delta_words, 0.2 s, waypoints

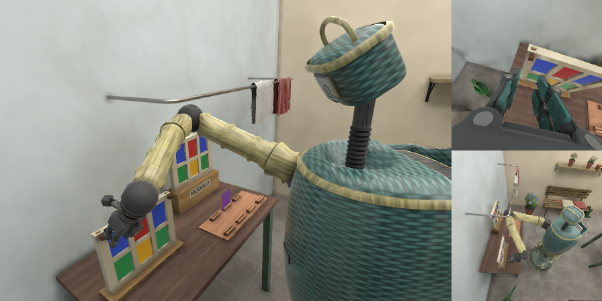R -345 474 594, -54 76 36, 56 0 83, 33. Base. Camera 801, -1 34 94, 100 3 0

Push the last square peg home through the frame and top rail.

R right 10 up 3 near 6 tipright 1 B500500501
